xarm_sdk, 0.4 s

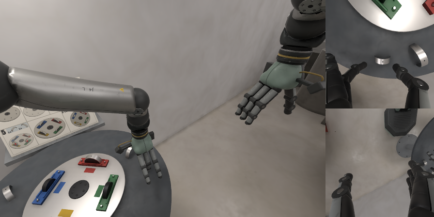R 433 -384 341, -1 0 -100, 0 100 0, 126, tips 0 -75 145, 23 74 147, 0 74 147, -23 74 147. L 538 -7 75, 0 0 -100, 94 34 0, 60, tips 0 40 145, 23 -101 131, 0 -38 147, -23 -103 129. Base. Camera 144 -21 583, 82 -15 -55, -18 -98 0
right.set_servo_cartesian([432.9, -383.6, 340.9, -180.0, -0.8, -180.0])
right.set_gripper_position(850)
right.move_thumb(0.0, -75.3, 145.1)
right.move_index(23.0, 73.6, 146.7)
right.move_middle(0.0, 73.6, 146.7)
right.move_ring(-23.0, 73.6, 146.7)
left.set_servo_cartesian([537.6, -7.5, 75.1, 179.9, 0.1, 109.7])
left.set_gripper_position(405)
left.move_thumb(0.0, 40.1, 145.0)
left.move_index(23.0, -101.0, 130.7)
left.move_middle(0.0, -37.7, 146.6)
left.move_ring(-23.0, -102.6, 128.9)
base.move(0.0, 0.0, 0.0)

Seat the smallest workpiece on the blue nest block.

right.set_servo_cartesian([432.0, -382.4, 341.9, -179.8, -0.7, -180.0])
left.set_servo_cartesian([536.9, -6.7, 75.4, 179.9, 0.2, 109.6])
left.set_gripper_position(404)
left.move_thumb(0.0, 39.7, 145.0)
left.move_index(23.0, -103.2, 128.5)
left.move_middle(0.0, -37.5, 146.4)
left.move_ring(-23.0, -103.2, 128.9)
base.move(10.6, -20.7, 2.1)
